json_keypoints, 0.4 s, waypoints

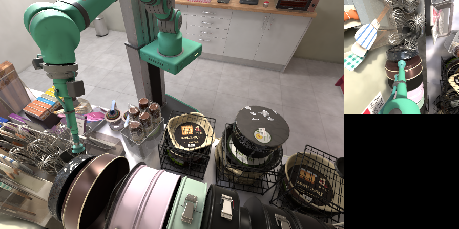R 353 -782 1106, 26 -39 -89, -28 85 -45, 0. Camera 717 -809 1544, -41 50 -76, 79 62 -1
{"arm": {"points": [322.5, -735.4, 1212.8, 356.0, -790.1, 1110.9, 350.4, -773.1, 1102.0]}}

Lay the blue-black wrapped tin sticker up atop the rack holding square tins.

{"arm": {"points": [311.5, -758.4, 1182.2, 344.2, -813.3, 1080.2, 338.7, -796.3, 1071.2]}}
